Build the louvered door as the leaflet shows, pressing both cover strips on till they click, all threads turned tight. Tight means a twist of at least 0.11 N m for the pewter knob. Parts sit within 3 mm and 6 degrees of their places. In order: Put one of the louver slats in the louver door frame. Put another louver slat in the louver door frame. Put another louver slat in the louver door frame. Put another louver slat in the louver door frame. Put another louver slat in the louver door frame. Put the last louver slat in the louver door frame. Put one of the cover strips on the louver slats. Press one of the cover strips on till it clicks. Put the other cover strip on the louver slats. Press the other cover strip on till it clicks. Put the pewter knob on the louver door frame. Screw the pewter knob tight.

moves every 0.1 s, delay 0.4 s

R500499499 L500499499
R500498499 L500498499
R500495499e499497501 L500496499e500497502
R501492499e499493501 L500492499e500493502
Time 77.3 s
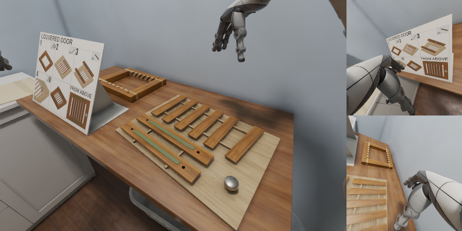C536 R542528370500600500474500597104t509490633i525612635m507613635r489613631e615527324 L394532336500600500526500403103t509510633i525388635m506387635r489387631e354527250 E485536

R501488498e499490501 L501488498e500489502
R500485498e499486501 L501485498e500486502
R500481499e499482501 L500481499e500483502
R500478499e499479501 L500478499e501480502
R500475499e498479502 L500475499e501479503
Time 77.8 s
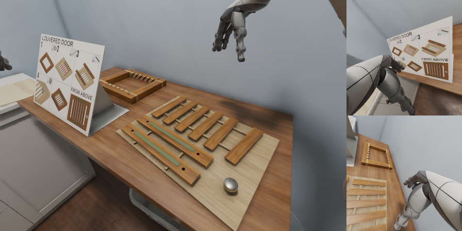C536 R542528371500600500474500597104t509490633i525612635m507613635r489613631e615527324 L394532336500600500526500403103t509510633i525388635m506387635r489387631e354527250 E485536

R500472499e497477502 L500472499e502477504
R500475499e498478502 L500475499e501479503
R501478498e499480501 L500477498e500480502
R500479498e499480501 L501478498e500479502
R500477499e498479501 L501477499e501479502
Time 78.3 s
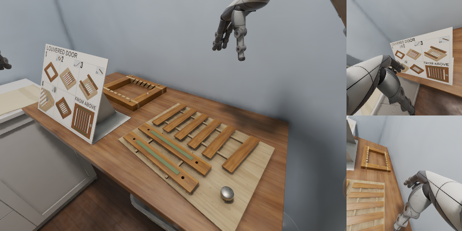C536 R542527370500600500474500597104t509490633i525612635m507613635r489613631e615528324 L394531336500600500526500403103t509510633i525388635m506387635r489387631e354528250 E485536

R500480499e498482501 L500480499e501482502
R501483499e499485501 L500483499e500485502
R500483499e499484502 L500483499e500485502
R500481499e499482502 L500482499e500483502
R500479498e499480501 L500479498e500481502
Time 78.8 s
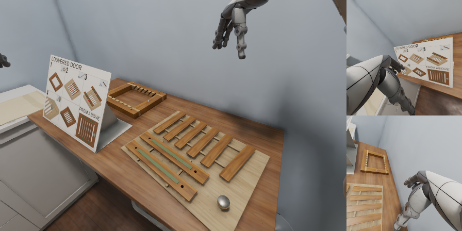C536 R542526370500600500474500597104t509490633i525612635m507613635r489613631e615527324 L394529336500600500526500403103t509510633i525388635m506387635r489387631e354527251 E485536

R500478498e499480501 L500478498e500480502
R501477498e498480502 L501477498e501479502
R501478499e498481502 L501478499e501480502
R500481499e499482501 L500481499e500482502
R500480499e499481501 L500480499e500482502
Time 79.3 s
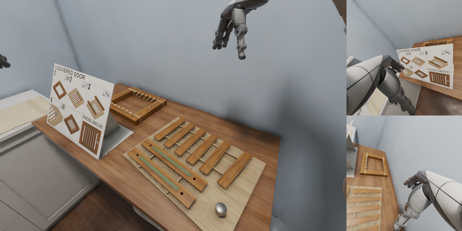C536 R542526370500600500474500597104t509490633i525612635m507613635r489613631e615527324 L394530336500600500526500403103t509510633i525388635m506387635r489387631e354527250 E485536

R500479499e499481501 L500479499e500481502
R500479498e499481501 L500479498e500481502
R500480498e499481501 L501480498e500482502
R500480499e499482501 L501480499e500482502
R501481499e499482502 L500481499e500482503
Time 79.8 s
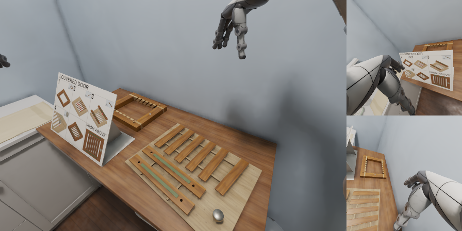C536 R542526370500600500474500597104t509490633i525612635m507613635r489613631e615527324 L394530336500600500526500403103t509510633i525388635m506387635r489387631e354527250 E485536

R501479499e499481502 L500479499e500481502
R500478498e499479501 L500478498e500479502
R500477498e498478501 L500476498e501479502
R500478498e498481502 L500479498e501481503
R500480499e498482502 L501480499e500482503
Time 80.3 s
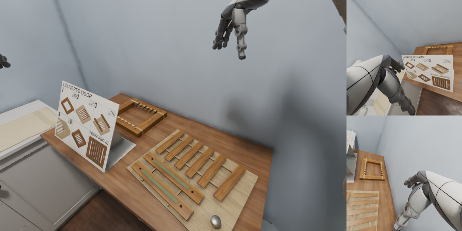C536 R542527370500600500474500597104t509490633i525612635m507613635r489613631e615527324 L394530336500600500526500403103t509510633i525388635m506387635r489387631e354527250 E485536

R500480499e499481501 L501479499e500481503
R501479499e499480501 L500478499e501480502
R501479498e498481501 L500479498e500481502
R500479498e498481502 L500480498e500482502
R500479498e498480502 L501479498e500481503
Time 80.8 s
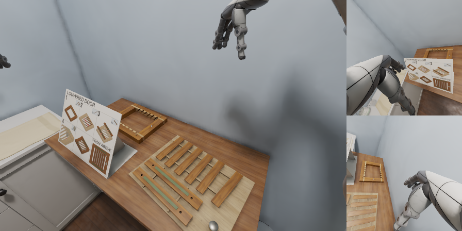C536 R542527370500600500474500597104t509490633i525612635m507613635r489613631e615527324 L394530336500600500526500403103t509510633i525388635m506387635r489387631e354527250 E485536

R500479499e499480501 L500479499e500480502
R500481499e500481501 L500481499e500481501
R501484498e501483501 L500484498e499483500
R501488498e500488501 L501488498e500487501
R500492499e499493501 L501492499e500493502
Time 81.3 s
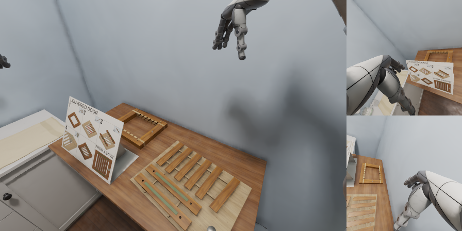C536 R542527370500600500474500597104t509490633i525612635m507613635r489613631e615527323 L394530336500600500526500403103t509510633i525388635m506387635r489387631e354528250 E485536

R500495499 L500496499
L500497499
hold
hold
hold
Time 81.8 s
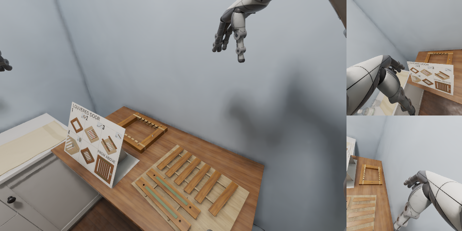C536 R542528370500600500474500597104t509490633i525612635m507613635r489613631e616527323 L394532336500600500526500403103t509510633i525388635m506387635r489387631e354527250 E485536

B501502499
B504506498
B509512496
B513518494
B516523492
B520528490
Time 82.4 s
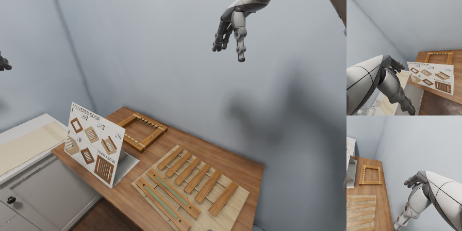C536 R542528370500600500474500597104t509490633i525612635m507613635r489613631e615527323 L394531336500600500526500403103t509510633i525388635m506387635r489387631e354527249 E485536

B524534488
B527538486
B530542485
B533546484
B536550483
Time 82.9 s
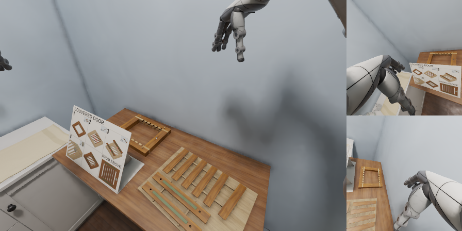C536 R541528371500600500474500597104t509490633i525612635m507613635r489613631e615527324 L393532336500600500526500403103t509510633i525388635m506387635r489387631e353527250 E485536

B538553481
B540555480
B541556480
B542558480
B542559479
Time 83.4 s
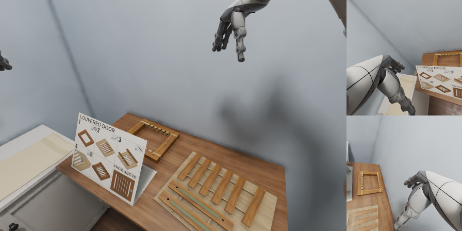C536 R542528371500600500474500597104t509490633i525612635m507613635r489613631e617527323 L394531336500600500526500403103t509510633i525388635m506387635r489387631e356527248 E485536

B543560479
B543558479
B542558480
B541557480
B539554480
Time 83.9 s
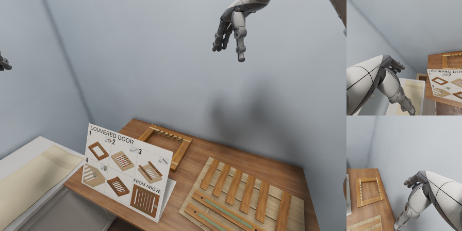C536 R542528370500600500474500597104t509490633i525612635m507613635r489613631e618527323 L394532336500600500526500403103t509510633i525388635m506387635r489387631e357527247 E485536

B538552481
B535549483
B533546484
B530542485
B527537487
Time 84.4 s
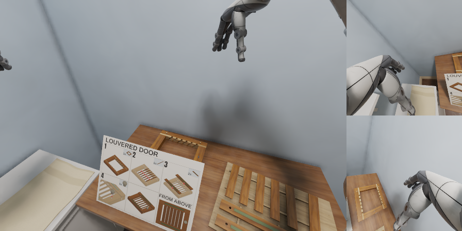C536 R542528370500600500474500597104t509490633i525612635m507613635r489613631e619527323 L394532336500600500526500403103t509510633i525388635m506387635r489387631e357527247 E485536

B523532489
B519528490
B516523492
B512517494
B508511496
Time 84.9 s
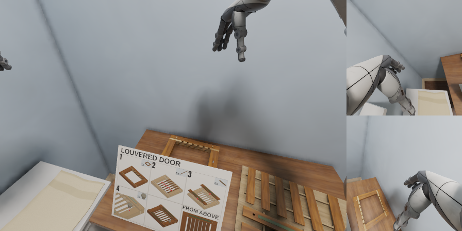C536 R542528370500600500474500597104t509490633i525612635m507613635r489613631e618527322 L394532336500600500526500403103t509510633i525388635m506387635r489387631e357527248 E485536

B503505498
hold
hold
hold
hold
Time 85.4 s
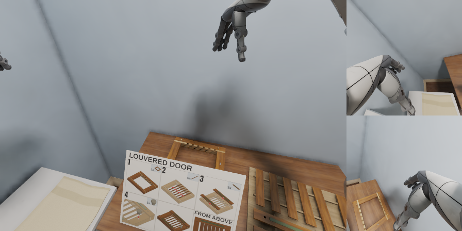C536 R542528370500600500474500597104t509490633i525612635m507613635r489613631e617527322 L394532335500600500526500403103t509510633i525388635m506387635r489387631e355527249 E485536

hold
hold
hold
hold
hold
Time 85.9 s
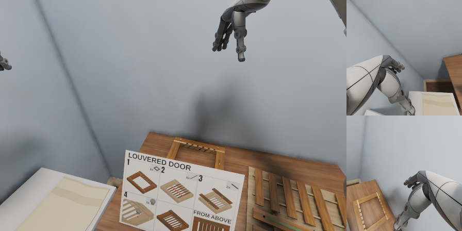C536 R542528370500600500474500597104t509490633i525612635m507613635r489613631e615527323 L394531336500600500526500403103t509510633i525388635m506387635r489387631e353527250 E485536

E488504
E462514
E428526
E399536
E385540
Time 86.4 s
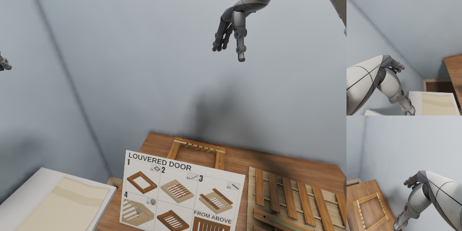C536 R541528370500600500474500597104t509490633i525612635m507613635r489613631e615527323 L394531336500600500526500403103t509510633i525388635m506387635r489387631e354527249 E485536

E390539
E414530
E448518
hold
hold
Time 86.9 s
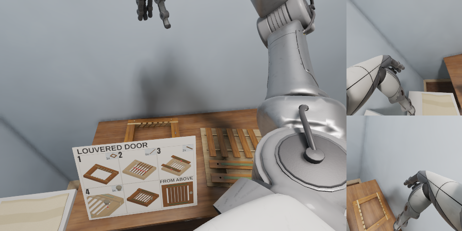C545 R478525376500600500436500577104t509490633i525612635m507613635r489613631e565524364 L358528282500600500564500423103t509510633i525388635m506387635r489387631e359523187 E460545

hold
hold
hold
hold
hold
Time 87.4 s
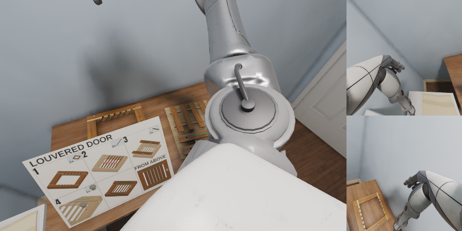C550 R444523367500600500419500559104t509490633i525612635m507613635r489613631e531522377 L350527247500600500581500441103t509510633i525388635m506387635r489387631e373522155 E446550

Ri498500500m499490500r500496501
Ri495500500m498463491r499475498
Ri493500500m499441467r499439478
Ri494500499m501448450r500436450
Rr502459444
Rr502489461
Rm501498492r501500485
Rm500499495r500500496
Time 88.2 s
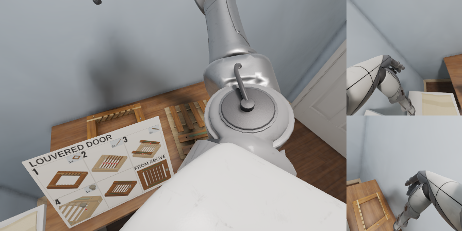C550 R444523367500600500419500559081t509490633i519612635m505563616r487568622e531522377 L350527247500600500581500441103t509510633i525388635m506387635r489387631e373522155 E446550

R501500499
R501501499499501500500
R501505500496503501500
R501510501493506502500
R501515502490509502500
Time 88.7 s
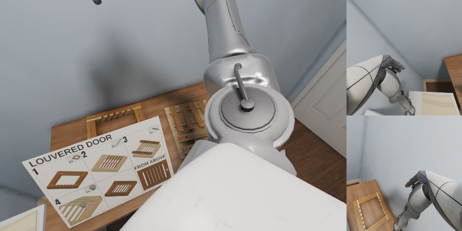C550 R444523367500600500419500559071t509490633i517608636m507547581r489543572e531522377 L350527247500600500581500441103t509510633i525388635m506387635r489387631e373522155 E446550

R501520502486512502500
R502524503483515502500e510512502
R502527503480518503500
R503530504477522503500
R505534505475526502500
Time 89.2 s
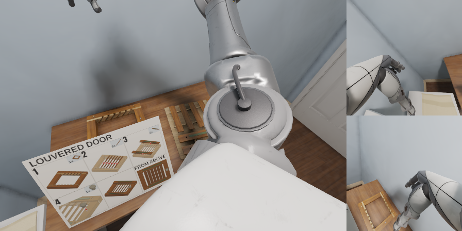C550 R443529367497599488426506567071t509490633i517608636m506547581r489543572e532525377 L350527247500600500581500441103t509510633i525388635m506387635r489387631e373522155 E446550

R506536506473529501500e519518500
R508538507471532499500e521517499
R510539509469536498500e522518498
R512541510468540496500e523518497
R515542512467543494500e525515495
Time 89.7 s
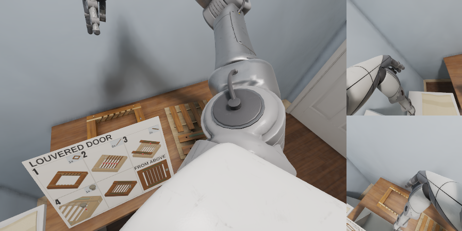C550 R443543368483588456452532582071t509490633i517608636m506547581r489543572e540533378 L350527247500600500581500441103t509510633i525388635m506387635r489387631e373522155 E446550

R518543514467545492500e526513494
R521544515467547490500e526512493
R525545515467549488500e525509492
R530547515467550485500e526508491
R534546515467551483500e522506491
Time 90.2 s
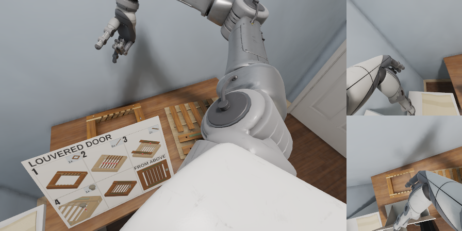C550 R448565374442554439516581556071t509490633i517608636m506547581r489543572e554541376 L350526247500600500581500441103t509510633i525388635m506387635r489387631e373521155 E446550

R537545514468551482500e523502490
R540544512469550481500e521500490
R542542509470549480500e520498490
R544540506472548479500e516497491
R544537503473547479500e516497491
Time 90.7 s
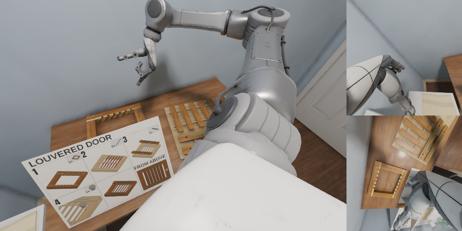C550 R460588383414545476551582475071t509490633i517608636m506547581r489543572e569545371 L350527247500600500581500441103t509510633i525388635m506387635r489387631e373522155 E446550

R543532500475545480500e515496491
R542528498477542480500e512493492
R539525497478539481500e508493494
R536521496480536483500e508494494
R533518496483532485500e508495494
